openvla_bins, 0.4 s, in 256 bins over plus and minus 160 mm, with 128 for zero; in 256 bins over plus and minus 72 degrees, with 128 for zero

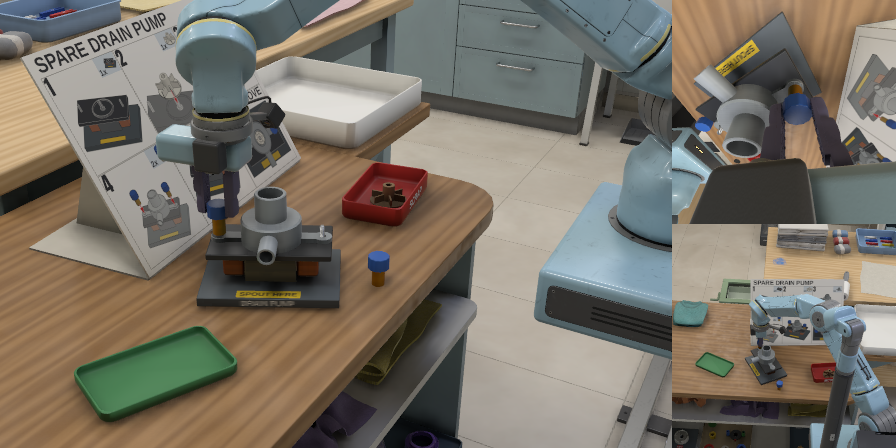R -128 -22 1002, 0 89 46, -94 -16 31, 25. Camera 547, 1 -89 -46

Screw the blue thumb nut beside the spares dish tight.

123 131 123 127 200 165 0
